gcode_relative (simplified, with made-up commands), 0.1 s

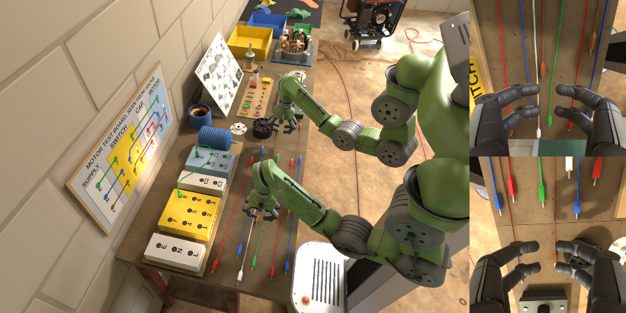R 425 -393 97, 0 0 -100, 100 -2 0, 22, tips 19 -19 130, 18 19 130, -18 19 130, -18 -19 130. L 437 70 100, 0 0 -100, -100 2 0, 21, tips 19 18 131, 18 -19 130, -18 -18 130, -18 18 130. Base. Camera 395 593 1042, 16 -63 -76, -97 -24 -1

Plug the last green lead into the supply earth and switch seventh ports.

T1 G91 G1 X0.2 Y-1.1 Z-0.5 A0.0 B0.0 C0.0 S21.6
T2 G91 G1 X0.2 Y-1.1 Z0.0 A0.1 B0.0 C0.0 S21.0
M100 (base) -1.0 11.8 0.0
